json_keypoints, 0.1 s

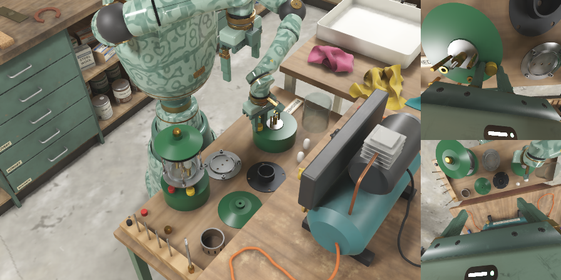R 470 -171 506, 0 0 -100, 0 100 0, 110. L 394 22 89, 0 0 -100, -29 -96 0, 26. Base. Camera 1049 -919 1209, -48 50 -72, 77 64 -6
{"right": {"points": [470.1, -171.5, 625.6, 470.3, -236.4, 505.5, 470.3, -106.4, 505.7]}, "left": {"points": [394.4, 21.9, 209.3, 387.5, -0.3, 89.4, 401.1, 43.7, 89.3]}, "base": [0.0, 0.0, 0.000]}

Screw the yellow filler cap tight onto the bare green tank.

{"right": {"points": [470.9, -171.4, 625.4, 471.0, -236.3, 505.3, 471.0, -106.3, 505.4]}, "left": {"points": [394.5, 21.7, 205.2, 391.3, 13.0, 85.1, 397.8, 31.9, 85.2]}, "base": [0.1, -0.1, 0.000]}
